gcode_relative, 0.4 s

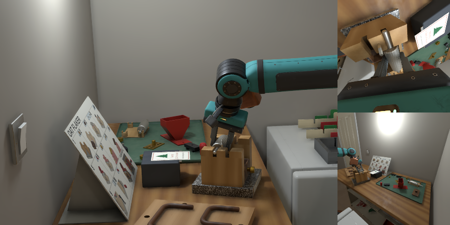R 492 -138 128, 14 -39 -91, 93 -27 26, 33. Base. Camera 557 1390 616, 5 -97 -25, -100 -4 -5

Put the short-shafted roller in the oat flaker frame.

G91 G1 X-0.1 Y0.0 Z-3.6 A0.0 B0.0 C0.2 S10.9
